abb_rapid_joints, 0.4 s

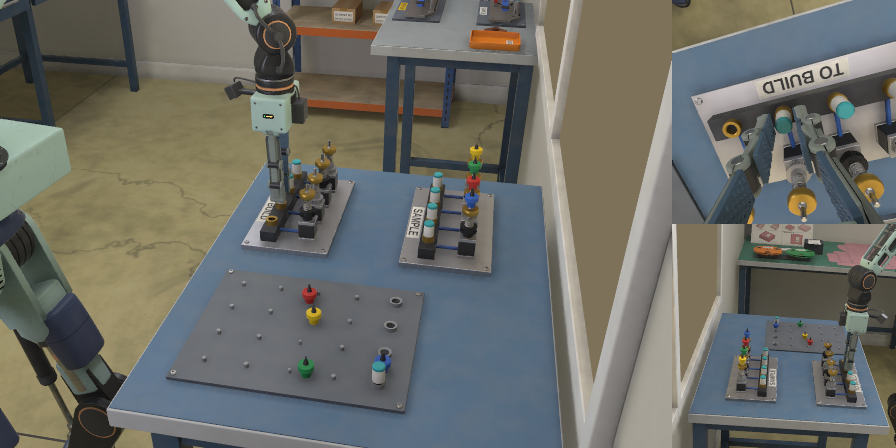R joints -46 39 -6 103 6 37 29, 404 325 59, 1 1 -100, -13 99 0, 23. Torso joints 398. Base. Camera 863 -750 673, -27 82 -51, 95 31 0
MoveAbsJ [-45.6,39.4,-6.0,103.5,6.3,36.9,28.8], vmax, fine, tool0;
g_MoveTo 23.4;
Set_torso [398.0];
Set_base [0.0,0.0,0.0];

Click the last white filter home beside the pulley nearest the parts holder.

MoveAbsJ [-45.8,38.8,-6.1,103.3,6.1,37.8,29.0], vmax, fine, tool0;
g_MoveTo 25.6;
Set_base [0.1,0.1,0.0];
